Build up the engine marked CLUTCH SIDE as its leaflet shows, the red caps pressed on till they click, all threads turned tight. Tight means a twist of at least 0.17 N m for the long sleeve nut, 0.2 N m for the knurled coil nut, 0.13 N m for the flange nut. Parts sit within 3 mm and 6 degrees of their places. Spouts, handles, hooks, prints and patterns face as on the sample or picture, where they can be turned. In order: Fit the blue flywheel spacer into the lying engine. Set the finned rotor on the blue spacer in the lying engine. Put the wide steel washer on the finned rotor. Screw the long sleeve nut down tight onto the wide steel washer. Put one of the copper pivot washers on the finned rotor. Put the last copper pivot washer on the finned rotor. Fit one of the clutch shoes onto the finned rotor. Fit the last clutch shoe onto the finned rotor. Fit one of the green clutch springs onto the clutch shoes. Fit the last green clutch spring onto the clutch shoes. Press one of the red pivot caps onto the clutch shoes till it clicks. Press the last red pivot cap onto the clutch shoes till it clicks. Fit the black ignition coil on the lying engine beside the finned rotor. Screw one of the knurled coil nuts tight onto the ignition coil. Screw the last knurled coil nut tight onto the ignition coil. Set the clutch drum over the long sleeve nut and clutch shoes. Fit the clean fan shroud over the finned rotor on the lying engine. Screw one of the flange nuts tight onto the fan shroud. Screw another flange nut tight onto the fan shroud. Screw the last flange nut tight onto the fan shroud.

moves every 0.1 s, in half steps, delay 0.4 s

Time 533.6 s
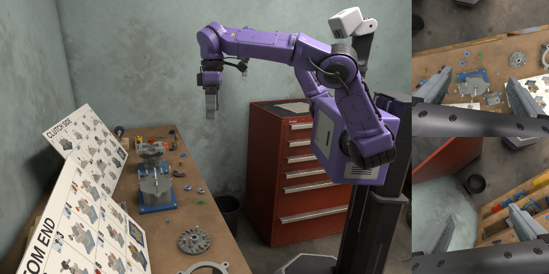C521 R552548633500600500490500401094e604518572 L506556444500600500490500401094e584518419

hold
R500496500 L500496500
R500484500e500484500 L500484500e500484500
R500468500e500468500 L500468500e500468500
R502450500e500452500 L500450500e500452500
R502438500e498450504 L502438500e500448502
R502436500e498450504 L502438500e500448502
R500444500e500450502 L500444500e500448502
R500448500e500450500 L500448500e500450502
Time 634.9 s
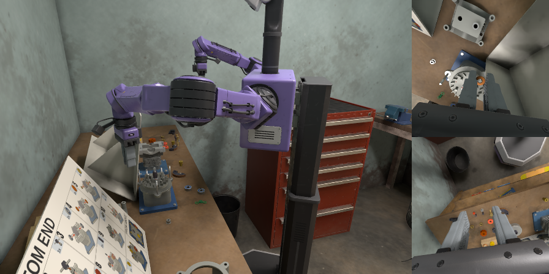C521 R490561597500600500514500401042e564536626 L441598441499600500451500587016e497533378

hold
hold
L501516502500498500500
L501532502
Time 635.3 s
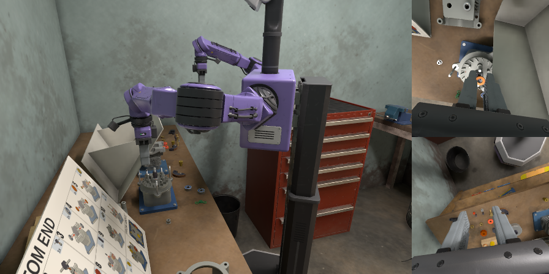C521 R490561597500600500514500401042e564536626 L449598443499600500469500595016e499534376

L500548500500496500500
L500552500500498500500
L500546500
L502540499
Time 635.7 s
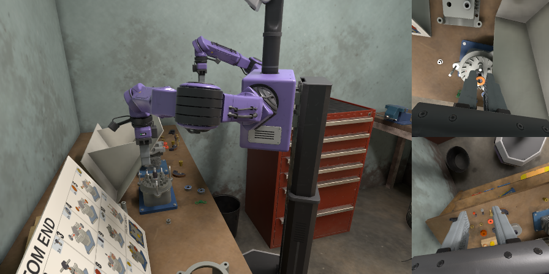C521 R490561597500600500514500401042e564536626 L449599443500600500469500595016e498534377

L504538499
L503540497
L505542497
L503542497
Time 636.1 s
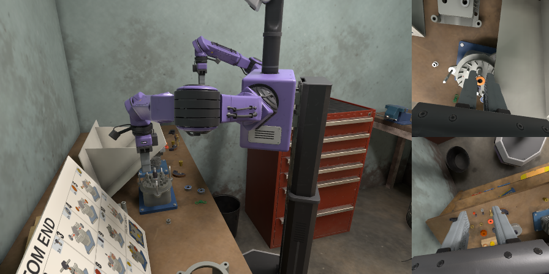C521 R490561598500600500514500401042e564536626 L448607444500600500468500595016e497535377

hold
hold
hold
hold
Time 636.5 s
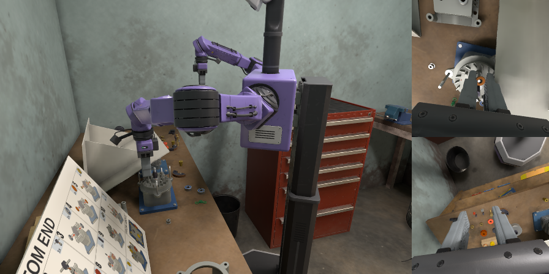C521 R491561598500600500514500401042e564536626 L449610444499600500468499595011e497536377

hold
L499506498
L499490498
L499472498
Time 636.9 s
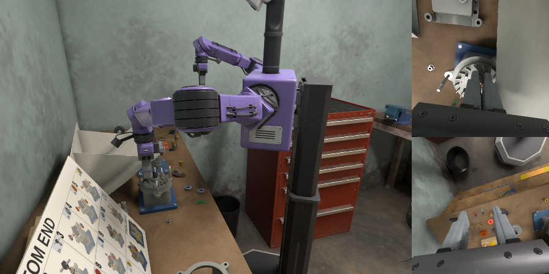C521 R491561598500600500514500401042e564536626 L449611444499600500469500595009e496536378

L499458498
L499456498
hold
hold
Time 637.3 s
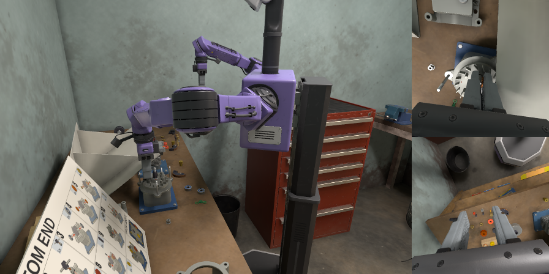C521 R490561598500600500514500401042e564536626 L449611444501600500469500595009e497536377

hold
hold
hold
L501498502
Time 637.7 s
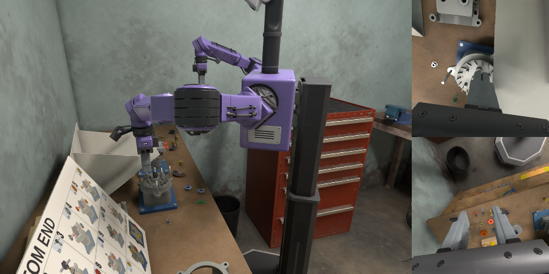C521 R491561598500600500514500401042e564536626 L449606444500600500469500595001e498535377

L502486501e501508498
L502464499e505502497
L501436498
L499404498
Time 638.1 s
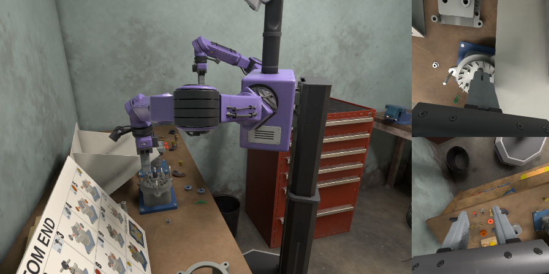C521 R490561597500600500514500401042e563536626 L449606443500600500468500595001e498535377

L506394515502502499500
L514404546504502501500
L524436581504506501500
L529472610507506502500
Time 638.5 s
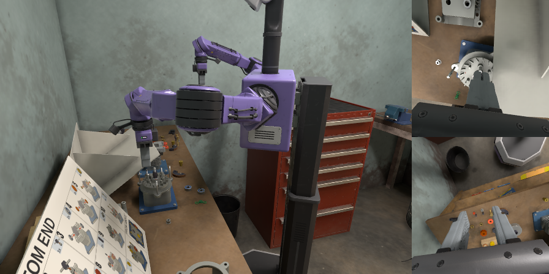C521 R490561597500600500514500401042e564536626 L449596443500600500468500595001e499534376

L534496626509508502500
L536508633511508501500e450458567
L536510633513508503500e448466576
L536510633513508503500e449470580
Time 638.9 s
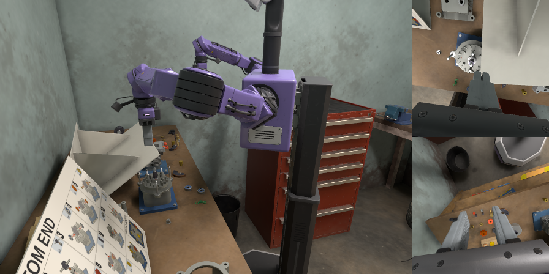C521 R490561597500600500514500401042e564536626 L452583455499600502471498596001e496524382

L532510634513508503500e451472588
L528512635513508503500e453478595
L521514639513508503500e455486601
L512518640513508503500
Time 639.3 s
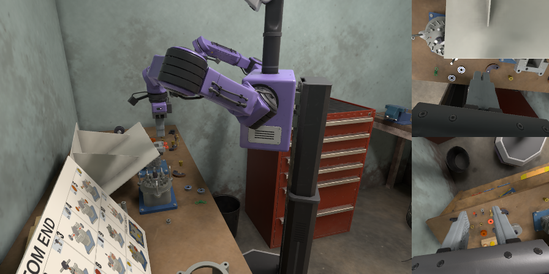C521 R490561597500600500514500401042e563536626 L458584478498600508475492597001e487517395

L504520638513508503500
L495524636513508503500
L487526636513508503500
L480528636515506502500e471534607
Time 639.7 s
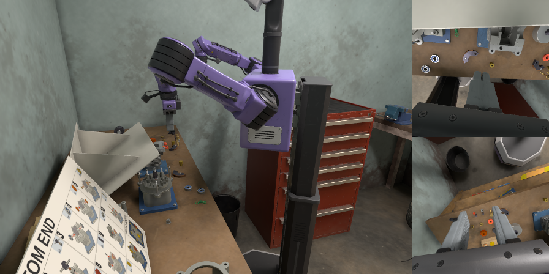C521 R490561598500600500514500401042e563536626 L463587502497599514480486597001e479513414

L478530634515506502500e477544606
L475536631513506503500e482552604
L479548615511506503500
L483562590509504502500
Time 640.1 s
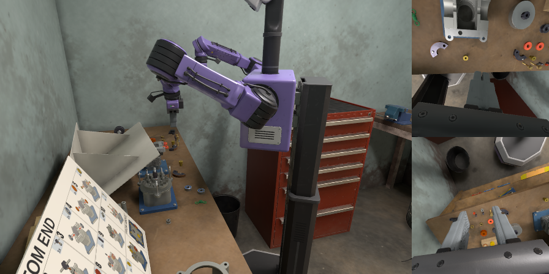C521 R490561597500600500514500401042e563536626 L461591526497598521485479597001e474516434

L489576559507502502500
L492586531
L495594514
L495596503502500501500e489556513
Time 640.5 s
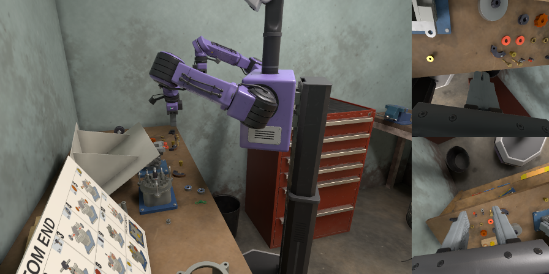C521 R490561598500600500514500401042e563536626 L458599546497596527488473596001e471525451

L498596499e490556509
L498594499
L499588498
L499578498
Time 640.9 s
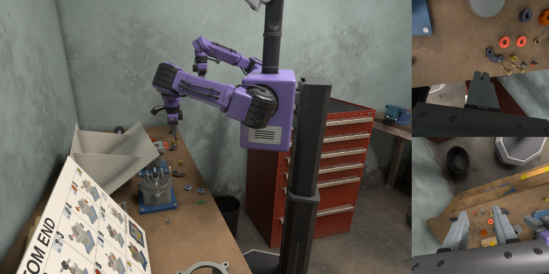C521 R490561597500600500514500401042e564536626 L457612551497596528489472595001e471531456

L500560500
L499544498
L500526500
hold
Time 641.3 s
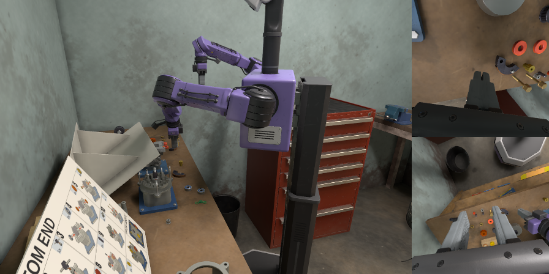C521 R490561598500600500514500401042e564536626 L457630551497596529489471595001e469542460

hold
hold
L499498498500500500514
hold
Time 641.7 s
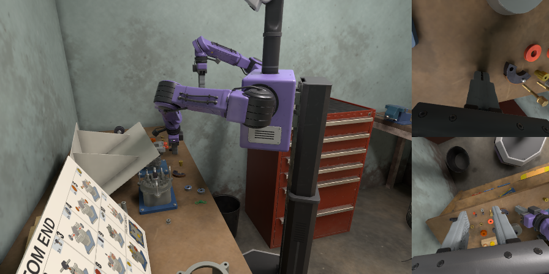C521 R490561598500600500514500401042e564536626 L457636551497596529489471595001e470545461

hold
hold
hold
L501496498
L500492494
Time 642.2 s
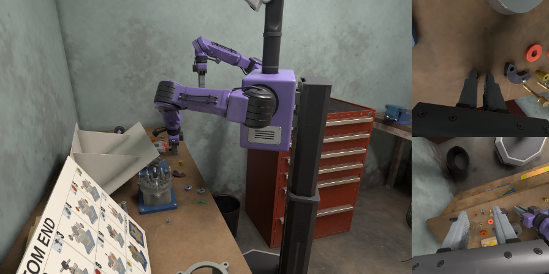C521 R490561598500600500514500401042e564536626 L457636551496596529489471595015e470545461

L502484491
L501478489
L503464487
L502454485
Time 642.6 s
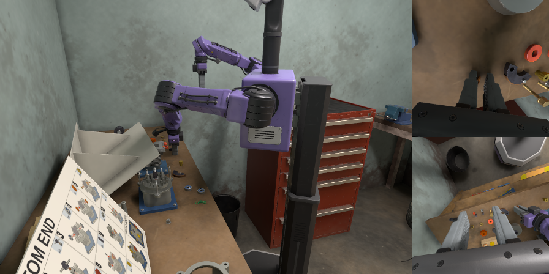C521 R490561598500600500514500401042e564536626 L457636550497596529489471595015e470545461

L502448485e495474474
L500452485e497474474
L501468489
hold
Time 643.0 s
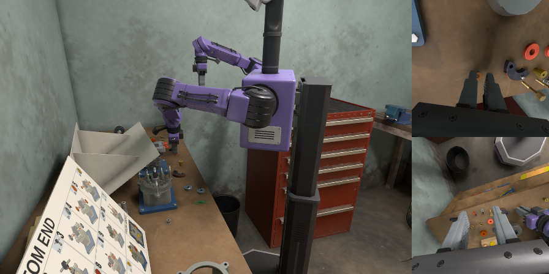C521 R490561598500600500514500401042e564536626 L457631548496596529489471595015e469540457

hold
hold
L499476502
L499448502500498500504
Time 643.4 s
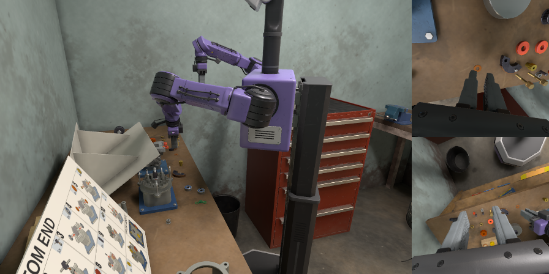C521 R490561597500600500514500401042e564536626 L457624546496596529489471595015e469536454

L499412504502494499500
L502388506502492499506e512444482
L501372504502488499500e515438479
L498368494502482501503e519432472
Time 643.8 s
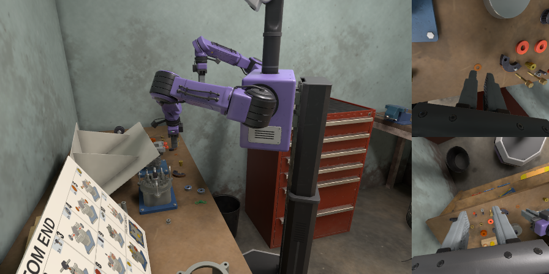C521 R490561598500600500514500401042e564536626 L457622546497596529489471595015e469534454

L494384462507466502500e523422446
L491406428511448503500e530414419
L486440394514434505500e538416401
L484466380516426506504e548420402
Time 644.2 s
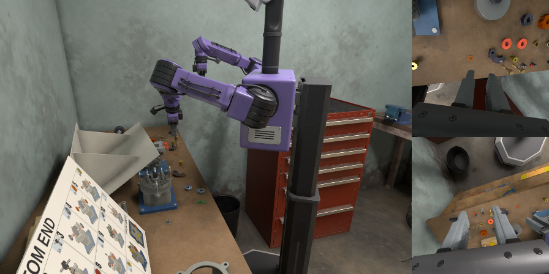C521 R490561598500600500514500401042e564536626 L457602547495595530484470594026e472524450

L484486380517424510500e558426414
L483498391520424513500
L484506403521426517500
L487512412523428523500e570432492
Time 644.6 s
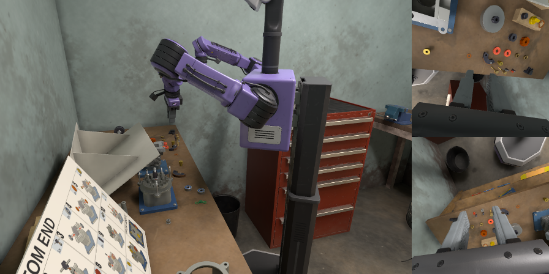C521 R490561598500600500514500401042e564536626 L456587537484593533461464585026e476512439

L487514419522428527500e565440520
L488518423521430532500e553452544
L488520425518430537500e543464567
L489520426515430540500
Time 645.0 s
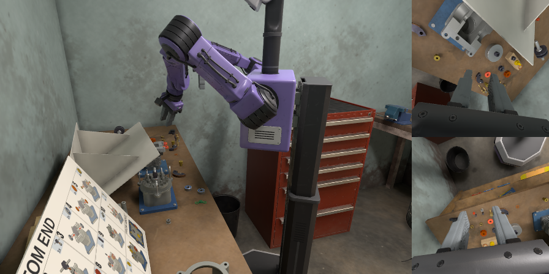C521 R490561597500600500514500401042e563536626 L452586516459586531430449549030e490496426

L491518426511430541500
L491516428508432539500
L495514435505442534500
L497510449501454527500
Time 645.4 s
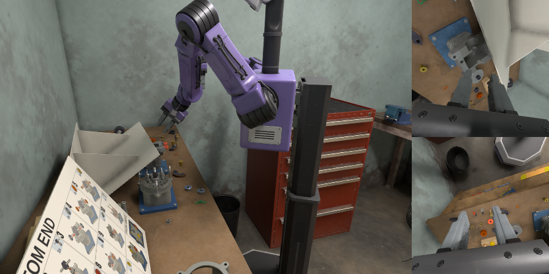C521 R490561597500600500514500401042e563536626 L450589502433572518429431511030e498489436

L500506469498472515500
hold
hold
L499502498500500500500
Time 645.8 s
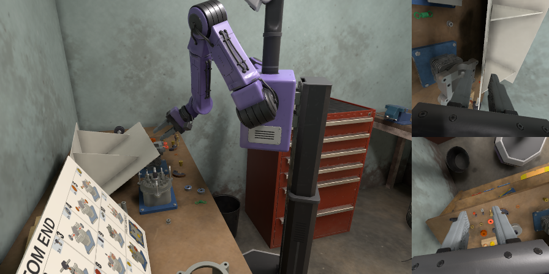C521 R490561598500600500514500401042e563536626 L449591490417554492447417482030e504489455

hold
L500500500
L498500501
L489506499
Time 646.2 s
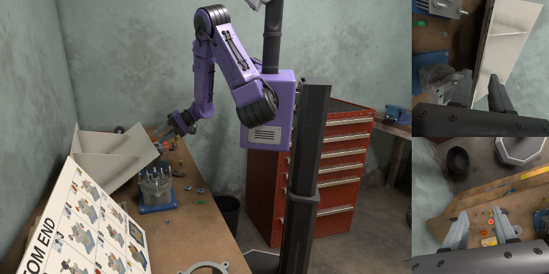C521 R490561597500600500514500401042e563536626 L449592487415551484453414479030e505489459

L480512495e479510499
L471518493
L469518492
L467520492
L467518494
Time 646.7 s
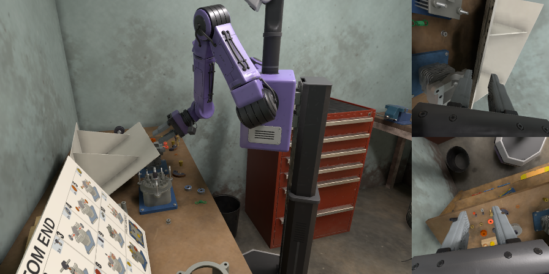C521 R490561598500600500514500401042e564536626 L448592487415550484453414479030e504490459

L469518494
L471516493
hold
L491506498
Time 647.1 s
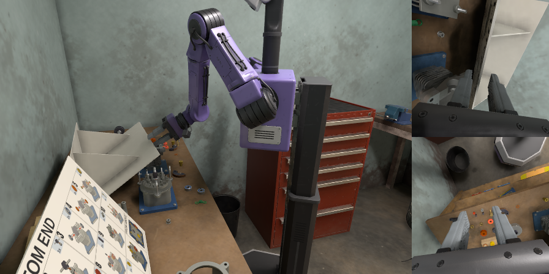C521 R490561597500600500514500401042e564536626 L443595486415551484453414478030e500492459

hold
hold
hold
L499498498500500500470
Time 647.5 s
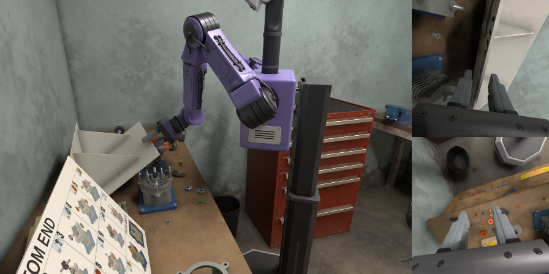C521 R490561598500600500514500401042e564536626 L438598485415551484453414479030e497495460

hold
hold
L500500500
hold
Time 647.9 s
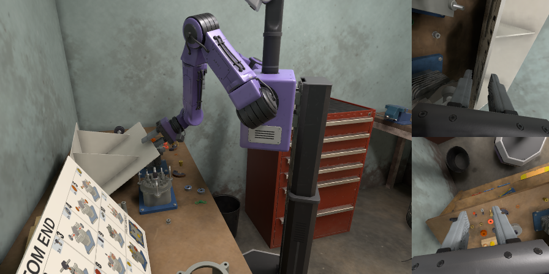C521 R490561598500600500514500401042e564536626 L438598485415551484453414479030e497495460

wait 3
L499488498503500495500
L500476494504502491500
L501460489506504484500
L503450487509506481500e515466401
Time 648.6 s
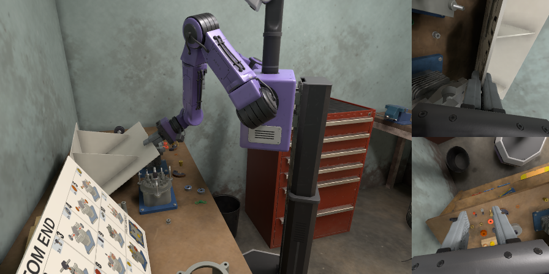C521 R490561597500600500514500401042e564536626 L438598485415551484453414478007e497495460

L503442487509506479500e518470388
L498442486511508478500e520478387
L494444487510508477500e521486391
L490444486510508477500e520496395
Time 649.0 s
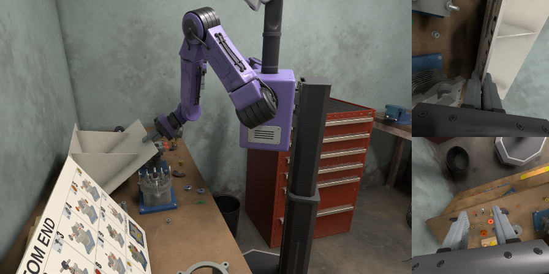C521 R490561598500600500514500401042e564536626 L437594484419557486447419477007e498492453

L488446487510508475500e515506401
L484446486510510475500
L482448486510510475500
L478450487510510475500
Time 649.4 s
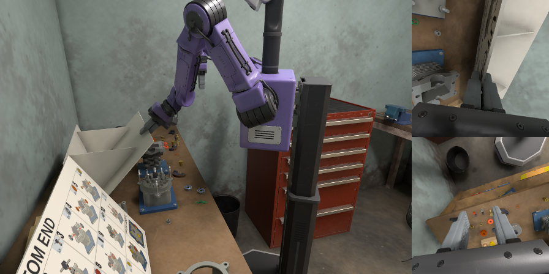C521 R490561597500600500514500401042e564536626 L437585481428569493434429474008e501487433

L477454490509510473500
L475458490509512473500
L473462491509512473500
L471466491507512473500
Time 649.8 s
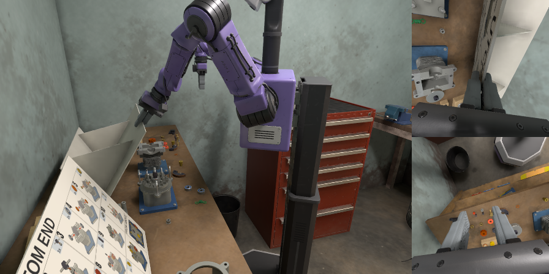C521 R490561597500600500514500401042e564536626 L433575478442581502421445473008e503490413

L469470492509510473500
L467474494507510471500
L465478495507510471500
L467482499507510473500
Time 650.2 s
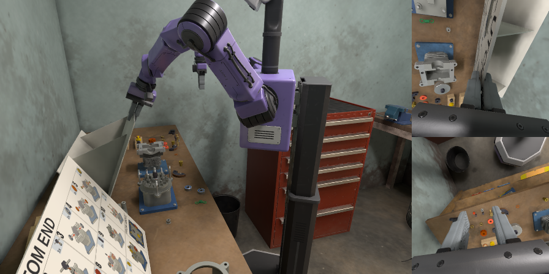C521 R490561597500600500514500401042e564536626 L428568476458590509411461475008e499496405

L473486499506510478500
L480490501504508484500
L490494501502506491500
L497496503501504496500
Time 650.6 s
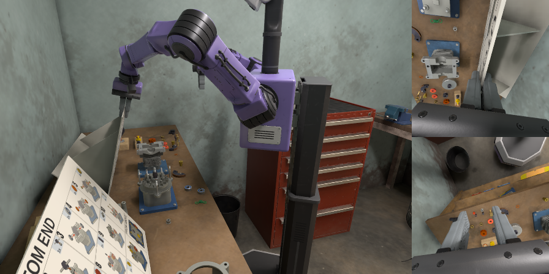C521 R490561597500600500514500401042e564536626 L422565475475596515405479478008e493501406

hold
hold
hold
L496500499499502498500
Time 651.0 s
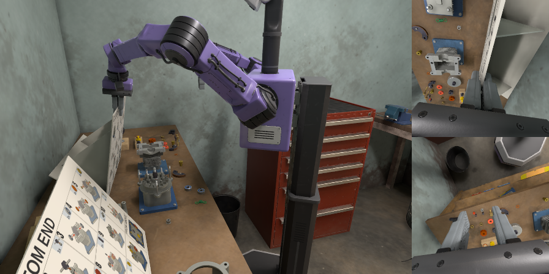C521 R490561597500600500514500401042e564536626 L419564475482597519403486480007e490503407

L490502501503502495500
L486504504504502493500
L485506506504502493500
L489502507503502495500
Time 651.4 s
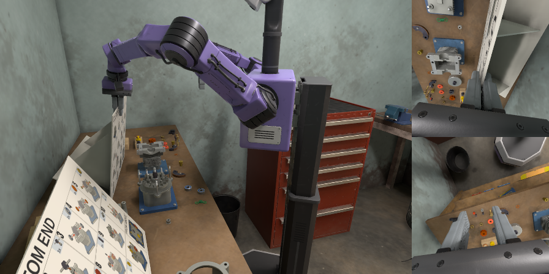C521 R490561597500600500514500401042e564536626 L419564475483597519403487480007e489503408

L492502502501502498510
L485498498497502503500
L467498492495500505512
L454498490494500508500
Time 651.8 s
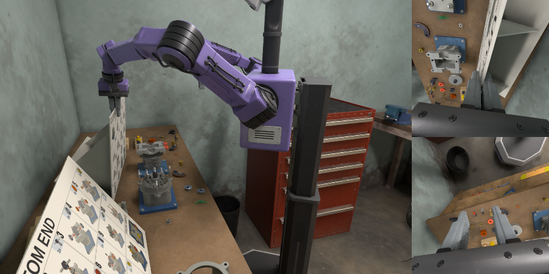C521 R490561597500600500514500401042e564536626 L416565475487597522402491480007e487505409

L445500488496500507504e480516518
L445502488498500507500
L445504488499500504504
L447506489499500504500
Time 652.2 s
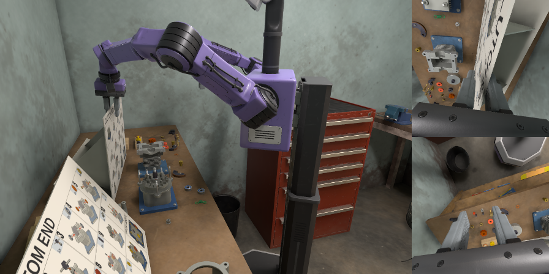C521 R491561597500600500514500401042e564536626 L411565475485597520403489480021e485506412

L447508489500500506504
L447510489500500506500
L447512489500500506504
L447514489499500504500
